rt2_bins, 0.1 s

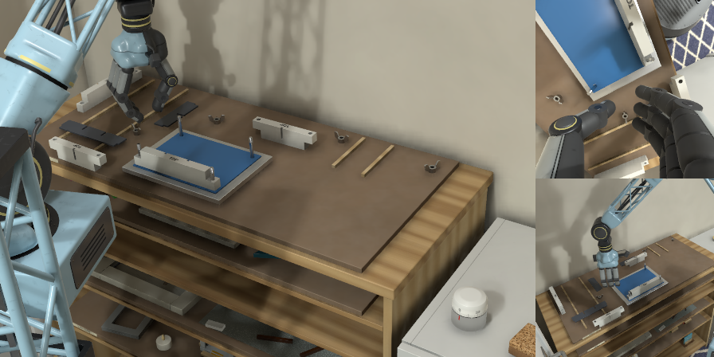R 713 53 121, -4 3 -100, -64 77 5, 29, tips 0 -27 176, 30 25 178, 0 25 178, -30 25 178. Camera -851 -687 1010, 80 25 -54, 25 -97 -6

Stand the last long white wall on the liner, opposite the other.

0 144 141 128 128 128 110 207 128 128 128 128 128 128 128 128 128 128 128 128
